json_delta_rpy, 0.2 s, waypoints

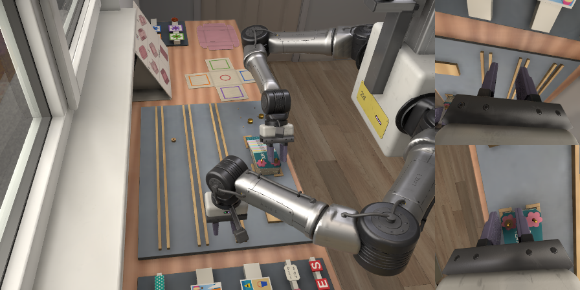R 363 44 77, -4 53 -85, 100 6 0, 28. L 553 318 115, 0 0 -100, 100 5 0, 35. Base. Camera 638 891 894, -8 -74 -66, -100 8 3

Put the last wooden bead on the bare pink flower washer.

{"right": {"position": {"x": 3.2, "y": -1.7, "z": 7.0}, "rotation": {"roll": -0.2, "pitch": 0.2, "yaw": 0.0}}, "left": {"position": {"x": -0.1, "y": -0.2, "z": -0.1}}, "base": {"forward": 0.0, "left": -0.1, "turn_left": 0.0}}
